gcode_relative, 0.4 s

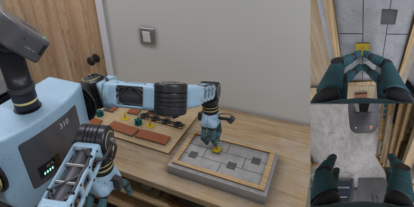R 284 -21 212, 0 0 -100, 0 100 0, 112, tips 19 -66 131, 19 66 131, -19 66 131, -19 -66 131. L 379 498 75, 8 -6 -99, 0 -100 6, 0, tips 19 7 130, 19 -7 130, -19 -6 130, -19 5 130. Base. Camera 676 -406 832, -44 73 -52, 88 47 -7

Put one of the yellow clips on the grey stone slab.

T1 G91 G1 X0.1 Y-0.4 Z0.0
T2 G91 G1 X1.6 Y-2.1 Z-0.9 A1.9 B2.5 C0.0 S0.0
T2 M100 (thumb) 0.0 8.8 3.6
T2 M100 (index) 0.0 -13.1 6.4
T2 M100 (middle) 0.0 -12.3 5.8
T2 M100 (ring) 0.0 12.3 5.9
